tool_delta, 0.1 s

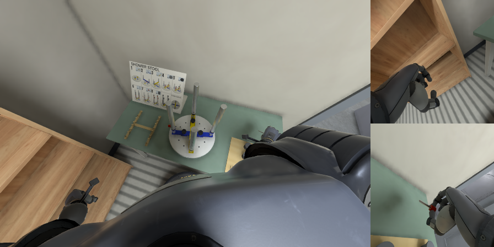R 494 697 293, 43 87 24, 51 -45 74, 1, tips 18 35 105, 18 59 107, 6 45 63, -10 42 56, -22 42 51. L -456 687 -27, 0 100 0, 94 0 -34, 14, tips 17 -27 106, 17 -67 108, 6 -44 74, -10 -40 66, -21 -39 60. Base. Head -20 62. Camera 821, 0 88 47, 100 0 0

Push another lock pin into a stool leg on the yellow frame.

R521492493500510483499t502520487i505478485m500500500r499500501l500500500 L500500500500500500499t499500500i500500500m500500499r500500499l500499500 B500500500 E501500
